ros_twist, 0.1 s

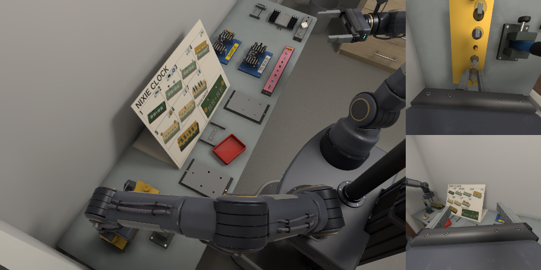R 326 -314 1111, 76 64 -7, 64 -76 -5, 110. L 457 530 865, 0 0 -100, -99 -15 0, 19. Camera 183 595 1759, 27 -44 -86, -80 -60 5

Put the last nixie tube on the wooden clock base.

right_twist: {linear: {x: 0.000, y: 0.000, z: 0.000}, angular: {x: 0.00, y: 0.00, z: 0.00}}
right_gripper: {position: 0.110}
left_twist: {linear: {x: 0.003, y: -0.008, z: 0.001}, angular: {x: 0.00, y: 0.00, z: 0.00}}
left_gripper: {position: 0.028}
